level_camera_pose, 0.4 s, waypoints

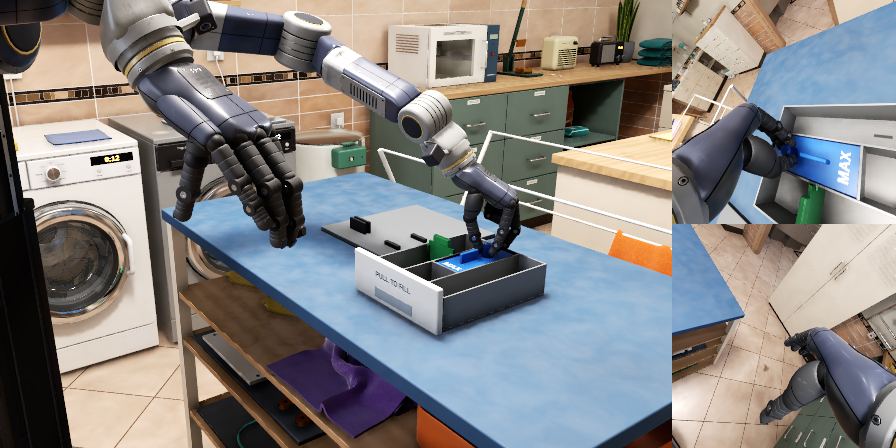R -91 188 568, 0 100 1, 90 0 -44, 96, tips 15 -12 123, 21 106 124, 4 106 125, -13 107 122, -28 104 102. L 249 394 1028, 1 100 1, -96 1 28, 9, tips 15 -31 125, 25 -53 126, 6 -57 125, -10 -43 56, -22 -42 51. Base. Camera 463, 0 32 95, 100 1 0
R477547392500600501590500456096t500500500i500500500m500500500r500500500l500500500 L562598507501600501404501528009t500500500i500500500m500500500r500500500l500500500 B500500500

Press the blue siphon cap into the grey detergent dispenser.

R477547392500600500590500456096 L562598507501600501404501527000t503480494i497510496m500508497
